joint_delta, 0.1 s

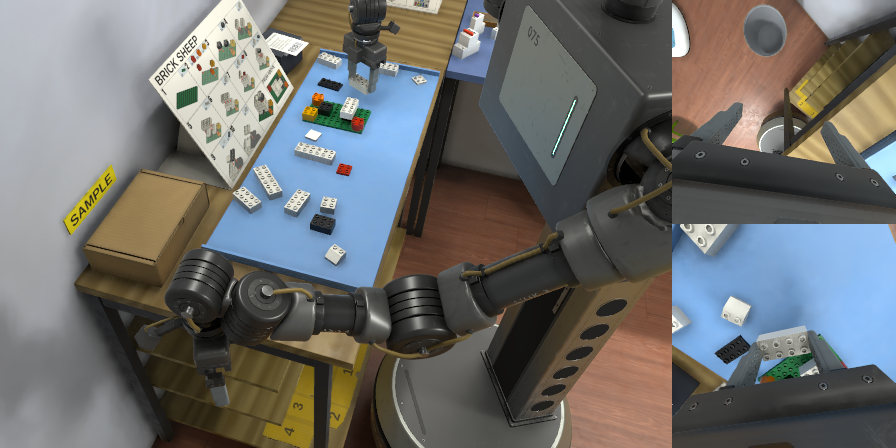R joints 86 99 -119 107 -58 -9 62, 235 -623 66, 0 0 -100, -55 83 0, 62. L joints 42 -9 1 69 -18 -113 22, 638 162 112, 0 0 -100, 0 -100 0, 110. Torso joints 804. Base. Camera 562 614 927, -14 -65 -75, -98 18 3

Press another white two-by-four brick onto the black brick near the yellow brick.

R510486524507466508630490 L500500500501500500500500
